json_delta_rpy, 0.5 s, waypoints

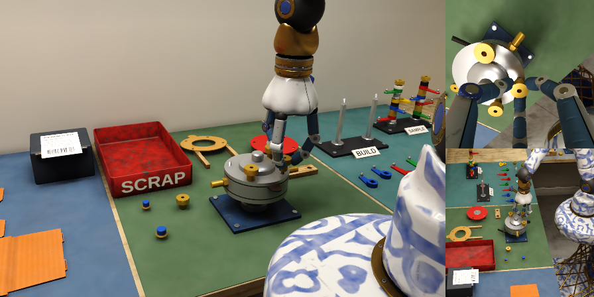R 390 -69 125, -1 0 -100, -100 3 1, 18, tips 0 -18 146, 15 8 146, -15 9 145. Base. Camera -65 379 429, 75 -52 -42, -56 -83 3

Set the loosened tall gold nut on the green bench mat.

{"arm": {"position": {"x": 1.1, "y": 0.0, "z": 3.3}, "rotation": {"roll": 0.1, "pitch": 0.0, "yaw": 6.2}, "grip": 0.03, "thumb": {"thumb_x": 0.0, "thumb_y": 10.0, "thumb_z": -4.0}, "index": {"index_x": -12.0, "index_y": -9.0, "index_z": -7.0}, "middle": {"middle_x": 10.0, "middle_y": -5.0, "middle_z": -5.0}}, "base": {"forward": -0.1, "left": -0.1, "turn_left": 0.0}}
